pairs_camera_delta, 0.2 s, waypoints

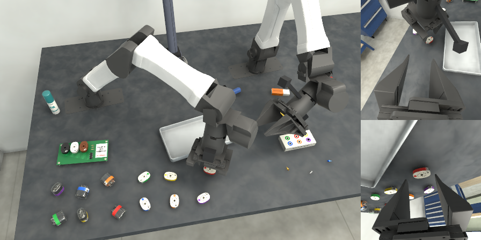R 84 127 874, -12 83 54, 95 25 -19, 56. L 222 20 826, -68 72 13, -39 -50 77, 46. Camera 820, -1 -58 -81

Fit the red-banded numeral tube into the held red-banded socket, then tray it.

R: position x=-1 y=+9 z=+9 rotation rx=+0.4 ry=-0.6 rz=+0.4 | L: position x=+0 y=+0 z=+0 rotation rx=+0.1 ry=+0.0 rz=+0.0 grip=+1
